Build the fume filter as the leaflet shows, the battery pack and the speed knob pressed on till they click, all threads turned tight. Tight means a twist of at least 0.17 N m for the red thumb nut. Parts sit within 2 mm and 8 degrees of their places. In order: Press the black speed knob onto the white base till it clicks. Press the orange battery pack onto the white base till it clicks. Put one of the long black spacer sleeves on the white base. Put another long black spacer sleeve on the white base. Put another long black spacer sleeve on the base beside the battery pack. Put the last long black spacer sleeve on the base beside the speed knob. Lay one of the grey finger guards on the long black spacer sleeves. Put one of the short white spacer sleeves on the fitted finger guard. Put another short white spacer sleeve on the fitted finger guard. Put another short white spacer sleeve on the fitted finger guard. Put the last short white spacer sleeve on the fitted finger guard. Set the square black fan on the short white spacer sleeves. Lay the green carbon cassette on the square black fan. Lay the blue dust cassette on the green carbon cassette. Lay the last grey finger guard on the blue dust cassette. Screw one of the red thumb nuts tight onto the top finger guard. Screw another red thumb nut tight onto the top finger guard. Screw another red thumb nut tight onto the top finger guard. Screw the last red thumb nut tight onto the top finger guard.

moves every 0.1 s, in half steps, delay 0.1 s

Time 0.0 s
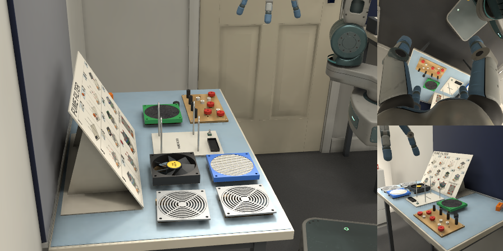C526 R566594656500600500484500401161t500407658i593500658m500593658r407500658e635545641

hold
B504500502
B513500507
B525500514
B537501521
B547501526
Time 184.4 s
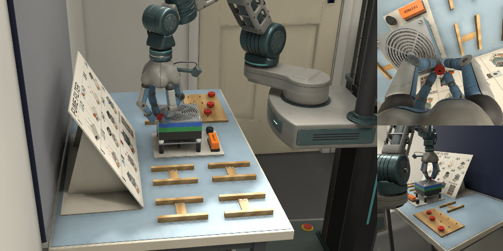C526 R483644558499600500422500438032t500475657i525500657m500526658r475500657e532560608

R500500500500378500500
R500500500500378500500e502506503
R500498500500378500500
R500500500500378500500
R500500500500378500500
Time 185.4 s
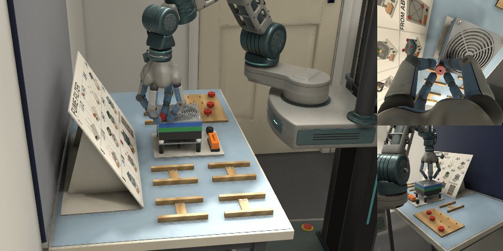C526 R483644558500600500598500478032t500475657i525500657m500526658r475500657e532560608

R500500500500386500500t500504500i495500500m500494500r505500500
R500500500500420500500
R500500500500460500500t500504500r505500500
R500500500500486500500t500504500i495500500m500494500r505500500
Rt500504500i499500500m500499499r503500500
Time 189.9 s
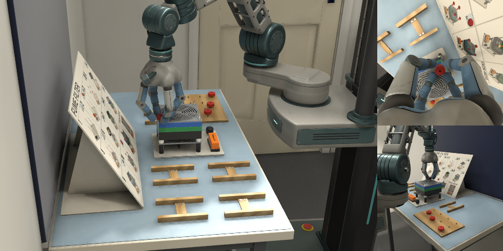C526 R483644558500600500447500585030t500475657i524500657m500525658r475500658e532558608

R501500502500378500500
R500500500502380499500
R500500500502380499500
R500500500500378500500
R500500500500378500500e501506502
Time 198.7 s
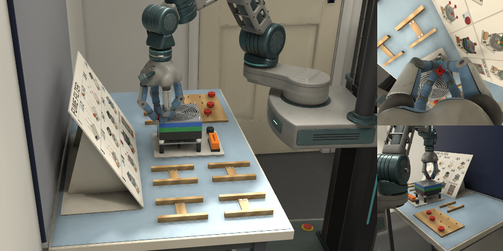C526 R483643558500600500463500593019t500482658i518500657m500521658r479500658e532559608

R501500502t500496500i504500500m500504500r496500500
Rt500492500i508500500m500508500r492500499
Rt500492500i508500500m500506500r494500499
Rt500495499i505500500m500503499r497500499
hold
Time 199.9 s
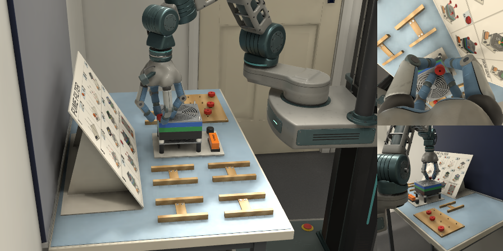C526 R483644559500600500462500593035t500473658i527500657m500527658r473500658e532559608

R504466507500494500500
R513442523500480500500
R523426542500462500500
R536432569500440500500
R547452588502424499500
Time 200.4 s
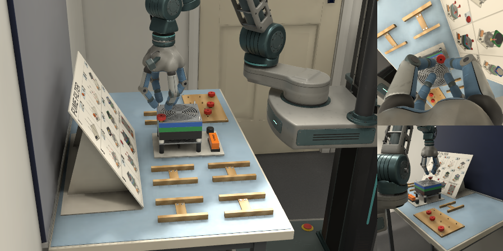C526 R485635562499600500452500588035t500473658i527500657m500527658r473500658e537555614

R554476601502414499500
R556496604502410499500
R554518605501410497500
R552538602501412497500
R550558594502418499500
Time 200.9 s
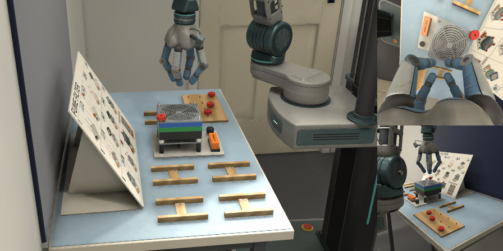C526 R499628589499600500403499525035t500473658i527500657m500527658r473500658e554548634

R547572588502422499500
R545580585502426499500
R542584584502428499500
R541586578502432499500
R536582569500440500500
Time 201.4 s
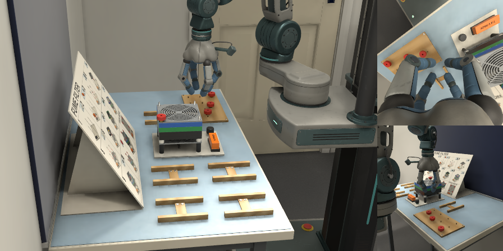C526 R512647613500600500410500456035t500473658i527500657m500527658r473500658e566546645

R526564552500454500500
R518542533500470500500
R509520516
R503506505503496501500
hold
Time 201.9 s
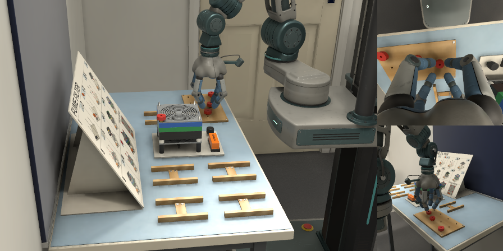C526 R518662625500600500432500427035t500473658i527500657m500527658r473500658e566547646

R499498498500500500500
hold
hold
R500510500
R500520500
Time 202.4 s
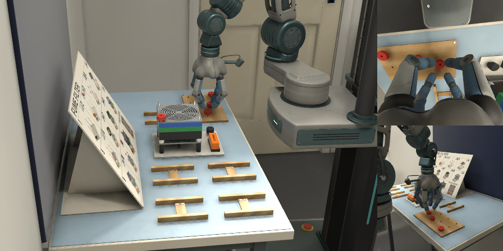C526 R518662625500600500433500426035t500473658i527500657m500527658r473500658e566547646

R500528500e483512491
R500530500
R500524500
R499516498
hold
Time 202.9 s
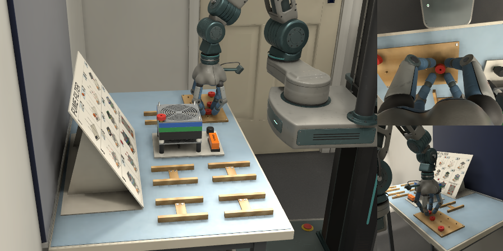C526 R518668625500600500432500426035t500473658i527500657m500527658r473500658e562549644

hold
hold
Rt500506500i495500500m500494500r505500500
hold
R500502500t500506500i495500500r505500500
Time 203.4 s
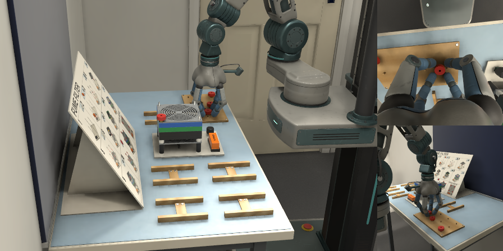C526 R518669625500600500432500426030t500476658i525500657m500525658r475500658e561549644

Rt500506500i495500500m500494500r506500500
Rt500506500i495500500m500494500r505500500
Rt500501500i495500500m500499500r506500500
Rt500502499i499500500m500497499r502500499
Rt500506497i494500497m500491496r508500496
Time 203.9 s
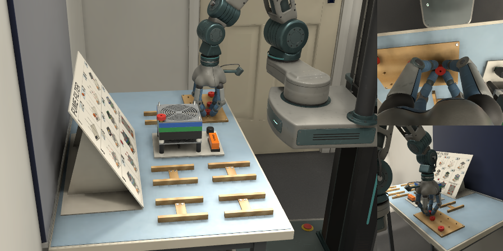C526 R518669625500600500432500426022t500481659i520500658m500521659r480500659e561549644

Rt500510495i488500494m500485493r513500493
Rt500512494i484500492m500481491r517500492
Rm500482491r516500492
hold
hold
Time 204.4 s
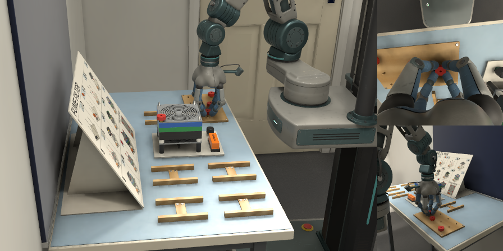C526 R518669625500600500432500426019t500482657i519500657m500520658r481500657e561549644

R497486499500498500500
R495466496500492500500
R485438485500472500500
R473416472500448500500
R461402458502424499500
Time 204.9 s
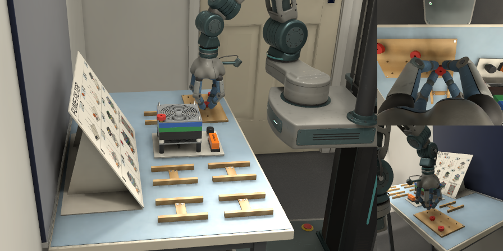C526 R516660623499600500444500417018t500482657i519500657m500520658r481500657e565548646

R454400450502408499500
R448406444502400499500
R447418442502398499500
R447444442500396500500
R447470442500394500500
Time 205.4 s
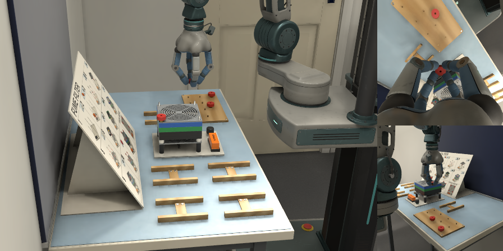C526 R503636609500600500526500403018t500482657i519500657m500520658r481500657e563546644

R446488441500394500500
R445498442500396500500
R446500443500396500500
R448500444501398502500e446522457
R452500447501404502500
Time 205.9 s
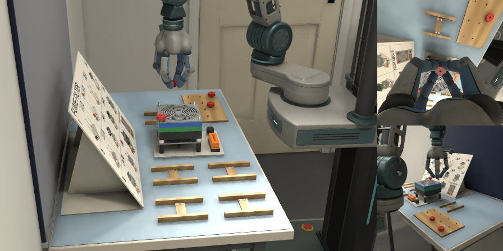C526 R489633594501600500594500466018t500482657i519500657m500520658r481500657e549549633

R459502454498414501500
R468510467498438501500
R480520481499462503500
R492528490499482503500
R498530497
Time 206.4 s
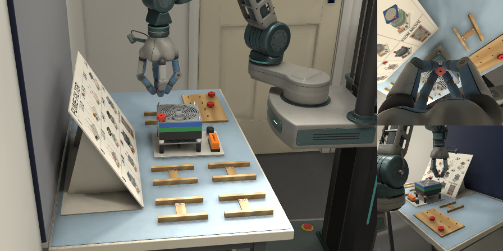C526 R480636585500600500597500524018t500482657i519500657m500520658r481500657e539553625

R500520500500500500500
hold
hold
hold
R500502500500498500500
R498504501500492500500
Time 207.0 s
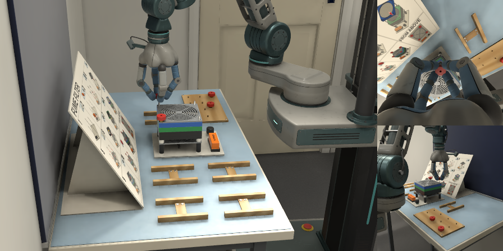C526 R480640585500600500597500525018t500482657i519500657m500520658r481500657e538554624

R498508501500488500500
R500512500500486500500
R500512500500488500500
R499510498500490500500
hold
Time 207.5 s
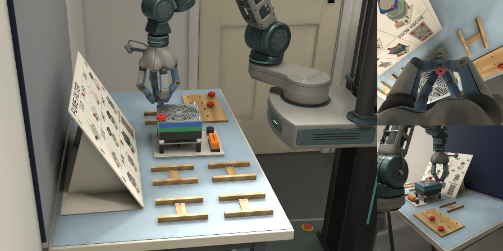C526 R480642585500600500594500535018t500482657i519500657m500520658r481500657e537555623

R500502500
hold
Rt500510496i485500492
hold
R500502500
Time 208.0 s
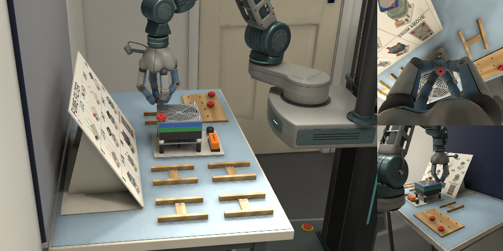C526 R480643585500600500593500537019t500482658i519500657m500520658r481500657e537555623

R500506500500508500500
R500506500500550500500
R500504500500596500500
R498502501500618500500
R498502501500622500500e502504503
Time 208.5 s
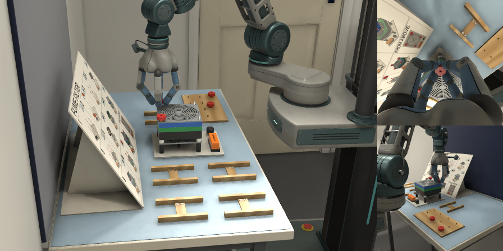C526 R480643585500600500600500491018t500482658i519500657m500520658r481500657e536555623

R498502501500622500500
R500502500500622500500
R500502500500622500500
R500502500500622500500
R500502500500622500500
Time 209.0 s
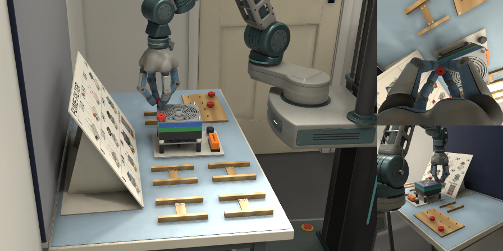C526 R480643585500600500535500406018t500482658i519500657m500520658r481500657e537554623

R500502500500622500500
R500502500500622500500
R500502500500622500500e501504502
R500502500500622500500
R500502500500622500500
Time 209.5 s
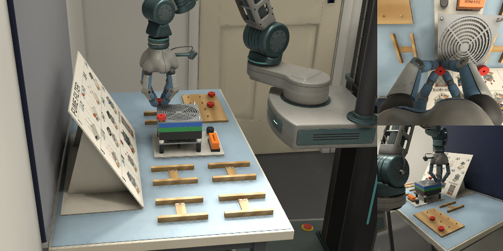C526 R480643585500600500431500428018t500482658i519500657m500520658r481500657e537554623

R500502500500622500500
R500502500498622501500
R500502500498622501500
R500502500499622498500
R499502498499622498500
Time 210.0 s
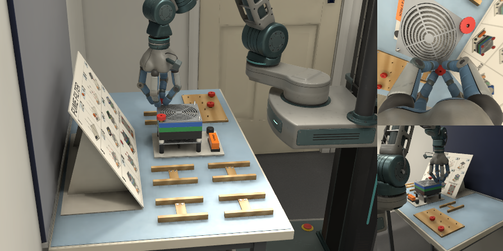C526 R480643585500600500405500531018t500482658i519500657m500520658r481500657e537553623

R499502498500622500500e500502500
R500502500500622500500
R500502500500622500500
R499504498500622500500
R500502500500622500500
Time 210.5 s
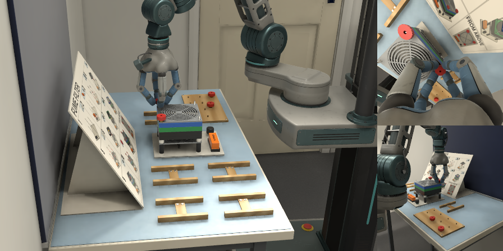C526 R480644585500600500487500599018t500482658i519500657m500520658r481500657e536553622

R498502501500620500500
R498504501500614500500t500508497i488500495m500487494r511500495
R500502500500578500500t500503499i496500498m500496498r504500498e499504503
R500502500500538500500t500499500i501500500m500501500r499500500
R500502500500508500500t500497500i503500500m500503500r497500500
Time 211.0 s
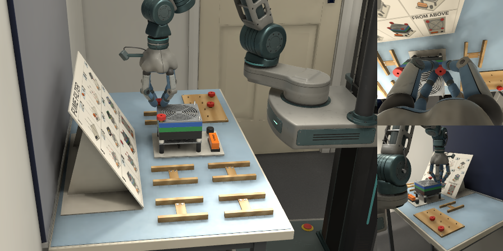C526 R480643585500600500570500571020t500482658i519500657m500520658r481500658e536552622

R501500502500488500500t500495500i505500500m500505500r495500500
R501500502500446500500t500492499i507500499m500506499r493500499
R500500500500402500500t500495499i505500500m500504499r496500500
R499500498500382500500i502500500m500501499
R500500500500378500500m500499500
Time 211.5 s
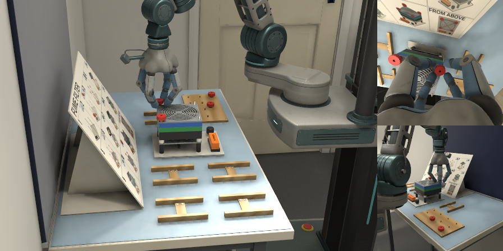C526 R480644585500600500530500595033t500474657i526500657m500526657r474500657e536552622

R501498502500378500500
R500498500500378500500
R500500500500378500500
R498500501500378500500
R498500501500378500500
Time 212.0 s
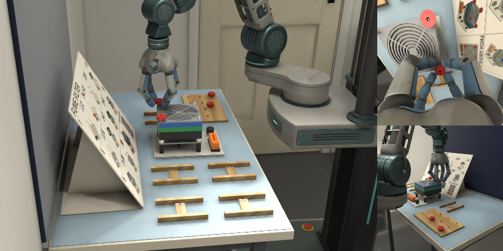C526 R480644585500600500427500569032t500474657i526500657m500525657r474500658e536553622

R500500500500380500500e501508506
R500500500500380500500
R501500502500378500500
R499500498500378500500
R500500500500378500500
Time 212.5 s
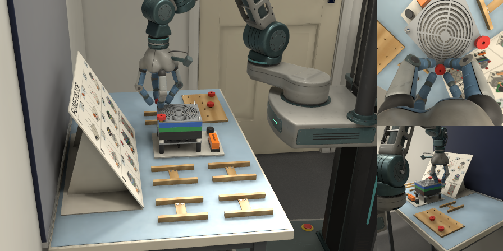C526 R480644585500600500407500464032t500474657i526500657m500525657r474500658e536554623

R502500499500378500500
R500500500500378500500
R500500500500378500500
R500500500500378500500
R500500500501378502500e501510502
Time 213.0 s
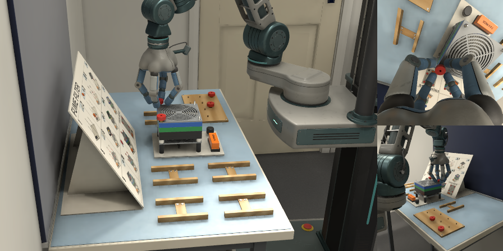C526 R480643585500600499492499400032t500474657i526500657m500525657r474500658e536554623

R502500499501378502500
R501500502500380500500
R499500498500380500500
R499500498501378502500
R501500502501378502500
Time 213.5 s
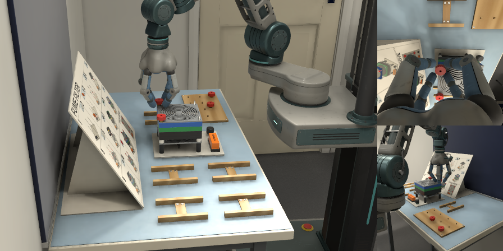C526 R480644585500600500586500449032t500474657i526500657m500525657r474500658e536555623

R501500502500378500500
R500500500500386500500t500504500i496500500m500495500r505500500
R499500498500422500500
R500500500500460500500t500504500i496500500m500495500r505500500
R500500500500486500500t500504500i496500500m500495500r505500500
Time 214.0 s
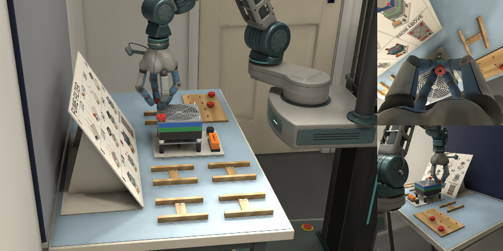C526 R480644585500600500593500537025t500478657i523500657m500522658r478500658e536555623

Rt500504500i496500500m500498500r505500500
Rt500504500i496500500m500500499r505500500
Rt500501499i498500499m500496498r504500498
R498500501500508500500t500505497i492500496m500489495r509500495
R500500500500550500500t500508496i486500493m500484493r514500492
R500500500500596500500t500509495i485500492m500483492r516500491e501504502
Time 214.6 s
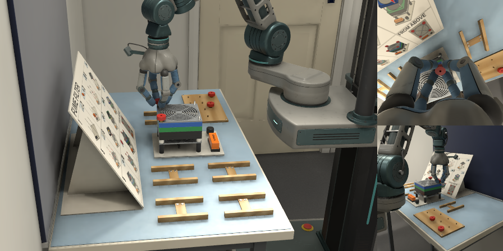C526 R480644585500600500592500538021t500480657i520500657m500520657r481500658e536555623

R498498501500618500500i486500493m500485493r515500492
R498498501500620500500
R500498500500622500500
R500498500500622500500t500508497
R500498500500622500500
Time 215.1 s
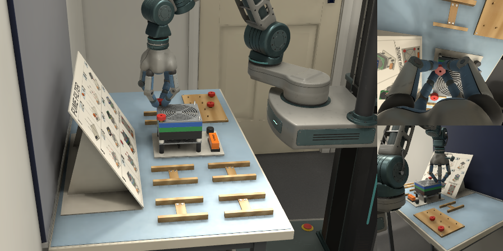C526 R480644585500600500582500443019t500481656i519500657m500519657r482500657e537555623

R500498500500622500500e501502502
R500498500500622500500
R500498500500622500500
R500498500500622500500
R500498500500622500500
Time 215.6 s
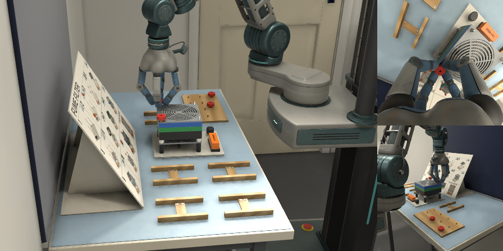C526 R480644585500600500484500401019t500481657i519500657m500518657r482500657e537554623

R500498500500622500500
R500498500499622498500
R500498500500622500500e501502502
R500498500500622500500
R500498500498622501500
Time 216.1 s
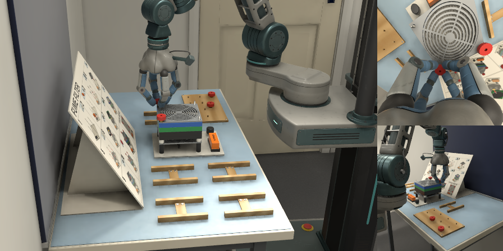C526 R480644585500600500404500472018t500481657i519500657m500518657r482500657e536554623

R500498500498622501500
R500498500500622500500
R499498498500622500500
R499498498500622500500
R500498500498622501500e501500502
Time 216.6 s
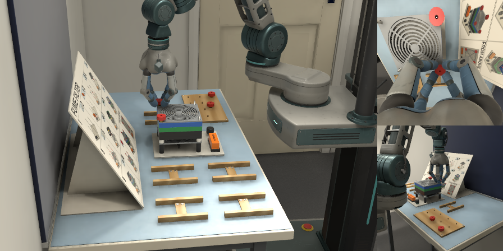C526 R480644585500600500433500574018t500481657i519500657m500518657r482500657e536553622

R500498500498620501500
R500498500500620500500
R497498499500622500500
R498498501500616500500t500506497i490500495m500489495r511500495
R498498501500582500500t500502499i497500498m500496498r504500498
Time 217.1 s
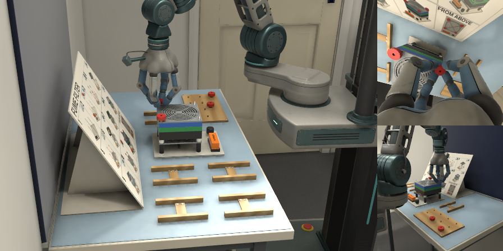C526 R480644585500600500538500593018t500481657i519500657m500519657r482500657e536552622

R498498501500544500500t500499500i501500500m500501500r499500500
Rt500497500i503500500m500503500r497500500
R500498500500492500500t500495500i504500500m500504500r496500500
R500498500500446500500t500496500e498508505
R500500500500402500500t500498500i502500500
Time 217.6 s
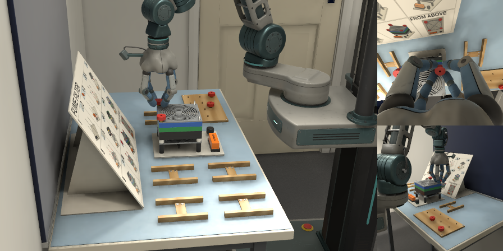C526 R480644585500600500569500572025t500478657i522500657m500522658r478500658e536551621

R501500502500382500500m500502500r498500500
R500500500500378500500t500499501i501500501
R500500500500378500500
R500500500500378500500r499500500
R500500500500378500500i501500500
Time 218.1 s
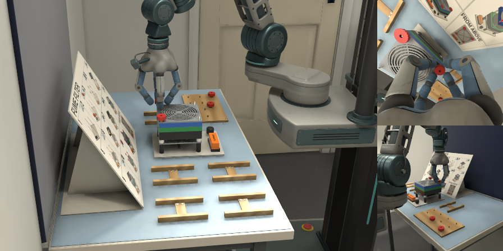C526 R480643585500600500475500597031t500475658i524500657m500525658r476500658e536553622

R500500500500378500500
R500500500500378500500
R500500500500378500500e500508504
R502500499500378500500
R501500502500378500500
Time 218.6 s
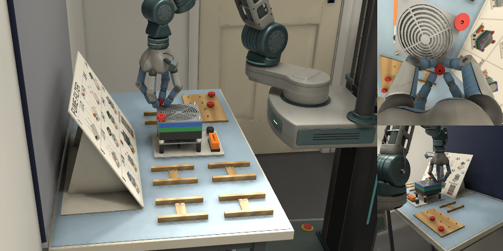C526 R480644585500600500402500519031t500475658i525500657m500525658r475500658e536553623

R499500498500378500500
R499500498500380500500
R500500500500380500500
R501500502500378500500
R500500500503378501500
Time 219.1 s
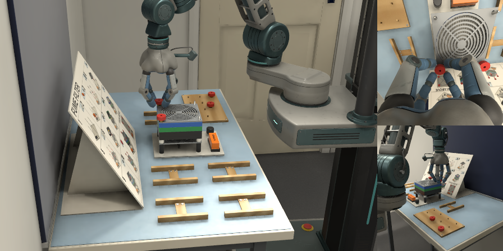C526 R480644585500600499440500420031t500475658i525500657m500525658r475500658e536554623

R500500500501378502500e501508502
R502500499500378500500
R501500502500378500500
R499500498500378500500
R499500498500378500500
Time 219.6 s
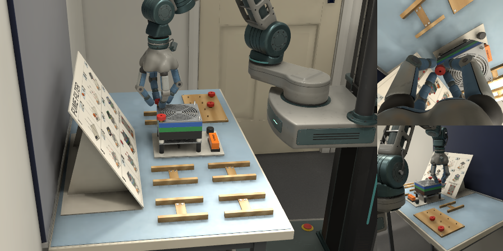C526 R480644585500600500547500412031t500475658i525500657m500525658r475500658e537555623

R500498500501380502500
R501500502501380502500
R500500500500378500500
R500500500500384500500t500506500i495500500m500495500r505500500
R500500500500420500500e501504502
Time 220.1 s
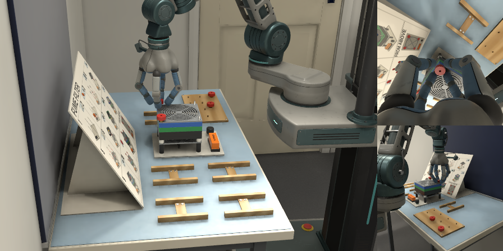C526 R480644585500600500600500503031t500475658i525500657m500525658r475500658e536555623

R500500500500462500500t500506500i495500500m500495500r505500500
R500500500500488500500t500506500i495500500m500494500r506500500
R500500500t500501499i495500500m500499500r501500500
R500500500500500500500t500503498i497500499m500496498r503500498
Rt500507496i492500496m500490495r509500495
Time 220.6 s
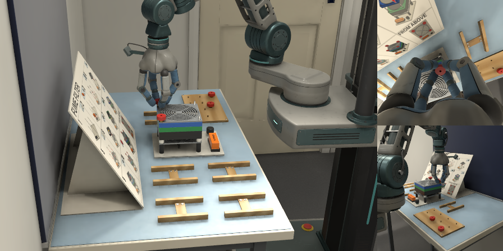C526 R480643585500600500591500541022t500480659i520500658m500521659r479500658e537555623

R500500500500508500500t500509496i489500494m500487494r513500494
R500500500500550500500
R500500500500594500500r511500495
R500498500500618500500m500488494r511500495
R500498500500622500500t500509496i488500494m500486493r513500494e501502502
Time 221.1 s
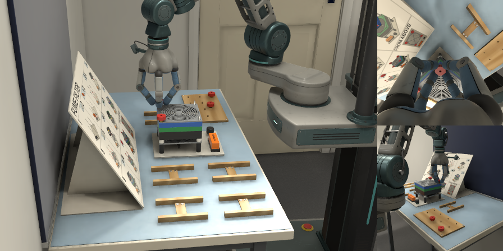C526 R480644585500600500600500496019t500482658i519500657m500520658r481500657e536555623

R500498500500622500500t500510495i486500493m500485492r514500493
R500498500500622500500t500511495i485500492m500484492r515500492
R500500500500622500500
R500498500500622500500
R500498500500622500500
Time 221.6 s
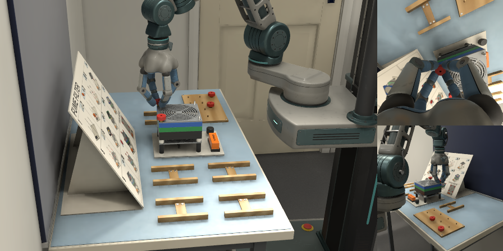C526 R480644585500600500539500408019t500482657i519500657m500519657r481500657e536554623

R500498500500622500500e501502502
R499498498500622500500
R499498498500622500500
R499498498500622500500
R500498500500622500500
